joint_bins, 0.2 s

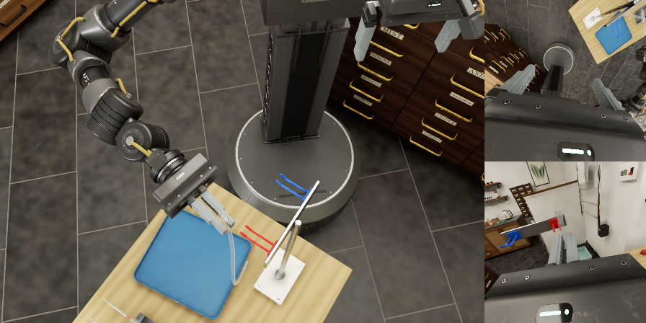R joints 4 55 -3 122 -23 -3 62, 549 -308 416, 79 61 -5, 61 -79 0, 6. L joints 158 -4 -119 97 -40 63 -157, 386 -26 631, 0 0 -100, 0 -100 0, 110. Torso joints 861. Camera 781 -305 1160, -42 5 -91, 13 99 0

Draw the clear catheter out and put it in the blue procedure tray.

112 142 147 134 131 136 141 0 128 128 128 128 128 128 128 255 128
